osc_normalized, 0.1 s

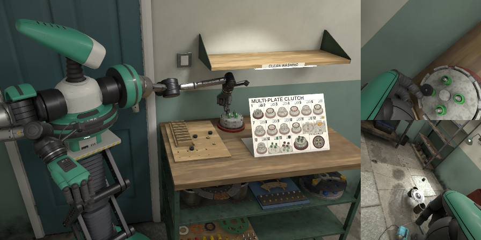R 485 -202 278, 13 2 -99, 97 21 13, 5, tips 15 32 125, 16 61 126, 7 43 74, -10 40 66, -21 39 59. L 120 824 114, 16 -12 -98, 81 -56 20, 26, tips 15 -18 125, 15 -75 125, 7 -44 74, -10 -40 66, -21 -39 60. Base. Camera 1076 -389 801, -67 59 -44, 66 75 0

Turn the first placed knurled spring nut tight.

[0.000, 0.000, 0.000, 0.000, 0.000, 0.000, 0.89, 0.000, 0.000, 0.000, 0.000, 0.000, 0.000, 0.000, 0.000, 0.000, 0.000, 0.000, 0.000, 0.000, 0.000, 0.000, -0.018, 0.024, 0.001, 0.000, 0.000, 0.000, 0.46, 0.000, 0.000, 0.000, 0.000, 0.000, 0.000, 0.000, 0.000, 0.000, 0.000, 0.000, 0.000, 0.000, 0.000, 0.000, 0.000, -0.002, 0.000]
